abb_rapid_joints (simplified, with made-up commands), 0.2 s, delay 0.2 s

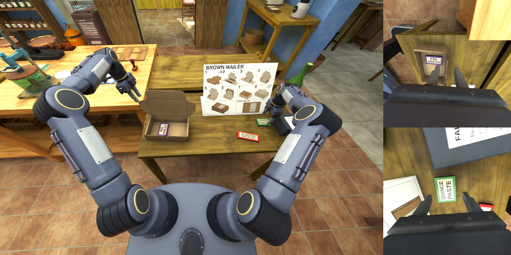R joints 27 57 7 45 -26 72 -107, 600 -468 60, 0 1 -100, -100 -1 0, 77. L joints 21 44 20 50 -18 88 -96, 591 326 217, -1 -27 -96, 100 -1 -1, 34. Torso joints 585. Base. Head 2 54. Camera 47 2 704, 58 2 -82, 4 -100 0
T_ROB_R: MoveAbsJ [26.8,56.7,7.4,45.2,-25.6,71.7,-106.8], v10, fine, tool0;
T_ROB_R: g_MoveTo 77.1;
T_ROB_L: MoveAbsJ [20.5,43.8,19.7,49.8,-17.7,88.2,-95.9], v10, fine, tool0;
T_ROB_L: g_MoveTo 34.3;
Set_torso [584.7];
Set_base [0.0,0.0,0.0];
Set_head [2.0,54.4];

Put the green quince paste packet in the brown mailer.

T_ROB_R: MoveAbsJ [27.2,57.9,7.4,43.1,-25.9,72.4,-108.3], v50, fine, tool0;
Set_head [2.1,54.4];
